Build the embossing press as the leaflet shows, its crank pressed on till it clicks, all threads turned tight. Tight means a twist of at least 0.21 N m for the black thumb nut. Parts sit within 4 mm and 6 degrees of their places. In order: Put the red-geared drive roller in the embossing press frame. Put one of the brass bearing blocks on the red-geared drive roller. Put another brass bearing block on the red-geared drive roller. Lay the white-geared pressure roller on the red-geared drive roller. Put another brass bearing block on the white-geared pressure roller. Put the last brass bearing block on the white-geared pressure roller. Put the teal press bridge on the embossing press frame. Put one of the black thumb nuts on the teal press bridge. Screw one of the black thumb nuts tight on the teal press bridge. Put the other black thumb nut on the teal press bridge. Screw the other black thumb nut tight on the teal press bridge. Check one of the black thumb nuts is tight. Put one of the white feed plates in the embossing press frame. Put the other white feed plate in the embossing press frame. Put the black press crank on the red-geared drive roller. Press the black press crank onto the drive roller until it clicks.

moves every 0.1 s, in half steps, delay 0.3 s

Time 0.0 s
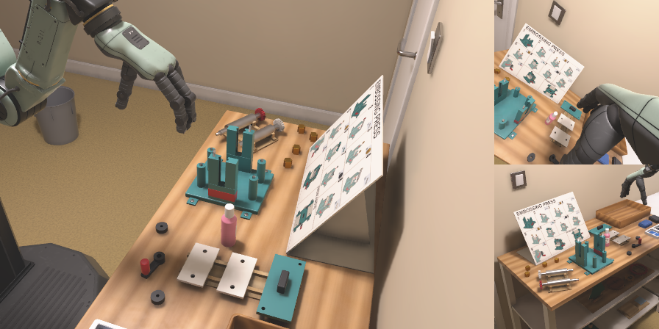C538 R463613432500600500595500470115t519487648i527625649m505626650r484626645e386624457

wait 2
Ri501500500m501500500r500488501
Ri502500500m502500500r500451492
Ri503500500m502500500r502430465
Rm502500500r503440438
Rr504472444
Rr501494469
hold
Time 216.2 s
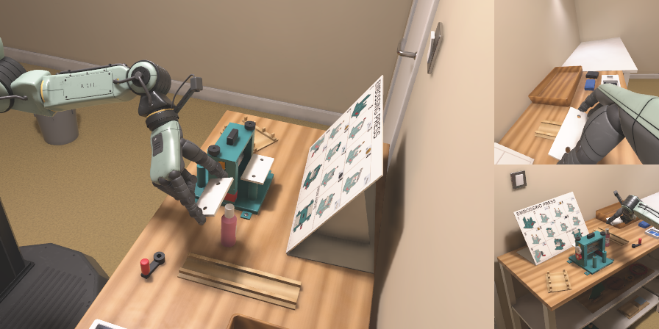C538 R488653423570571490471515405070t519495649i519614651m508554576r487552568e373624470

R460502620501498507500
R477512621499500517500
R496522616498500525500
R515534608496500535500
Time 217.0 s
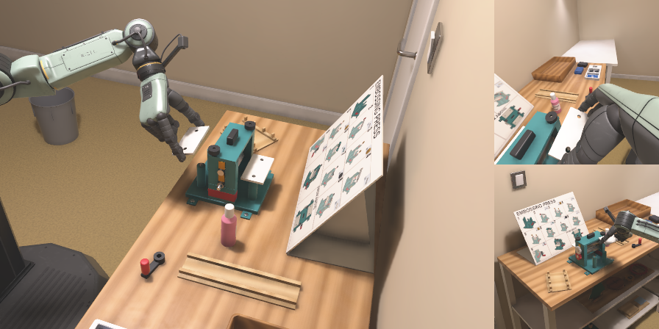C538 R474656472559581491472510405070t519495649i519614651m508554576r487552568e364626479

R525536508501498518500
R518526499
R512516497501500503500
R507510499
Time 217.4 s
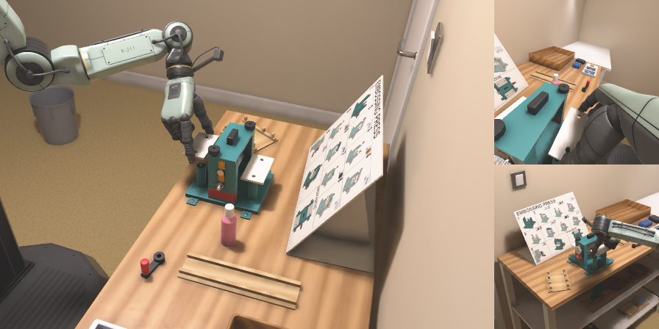C538 R480667481535593489471500404070t519495649i519614651m508554576r487552568e383620487

hold
R502500501
hold
hold
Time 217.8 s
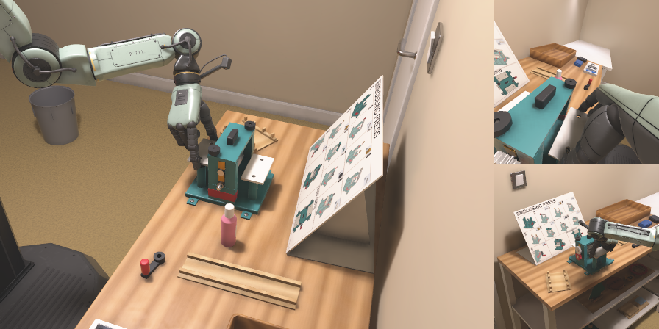C538 R482670480533594490470500404070t519495649i519614651m508554576r487552568e388618488

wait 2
R501502498
R500504496503500499500
R500504496504500500500
R501506498
R501508498
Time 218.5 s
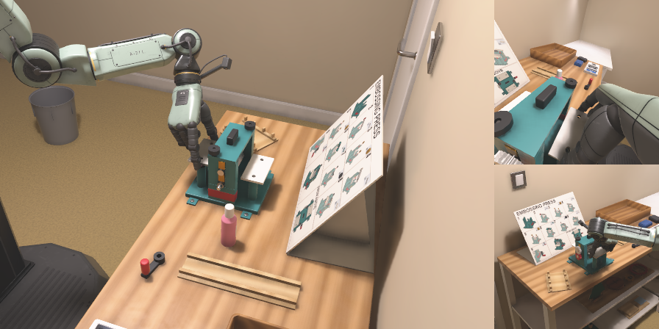C538 R482670480533594490470500404070t519495649i519614651m508554576r487552568e388618488

R500510500
R500508500
R500504500
R498502499
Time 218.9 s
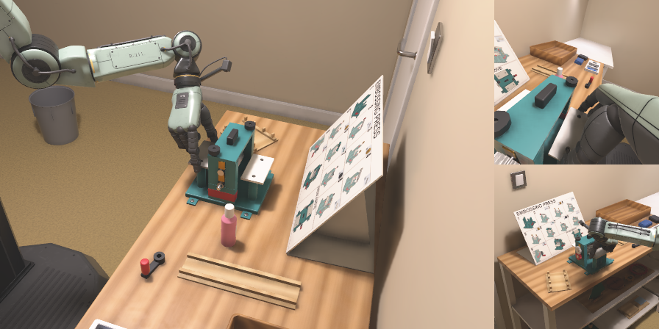C538 R482672480533594492470502404070t519495649i519614651m508554576r487552568e388619487

hold
R500500500
hold
hold
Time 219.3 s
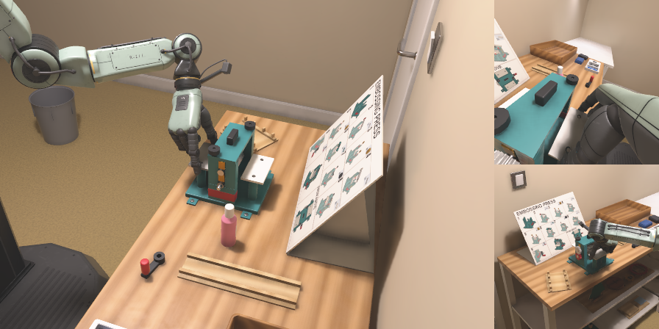C538 R482673480533594492470502404070t519495649i519614651m508554576r487552568e387619487

Rt500506501i501494501
Rt500502500i500498500
Rt500499500i500501500
hold
Rt500499500i500501500
hold
Rt500497500i500503500
Rt500495499i500506499m500499504r500498503
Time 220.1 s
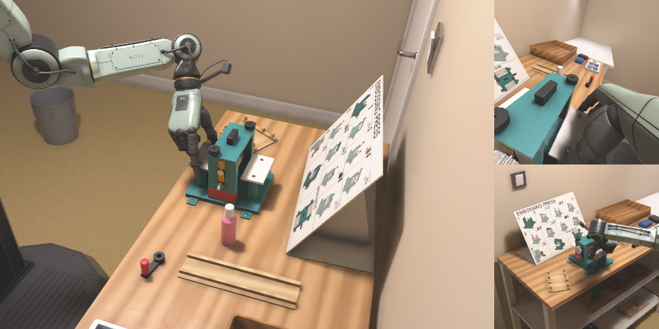C538 R482673480533594492470502404072t519493649i519616651m508554576r487552568e387619487

Ri500507498m500499507r500497507
Rm500500507r500497508
Rt500499500i500504499m500500507r500498507
Rm500500507r500499505
hold
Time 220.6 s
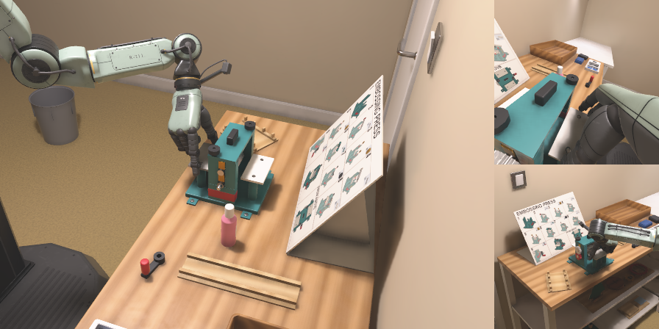C538 R482673480533594492470502404079t519488648i519621650m508553579r487550571e387619487

Rm500500503r500500502
hold
Rm500500501
hold
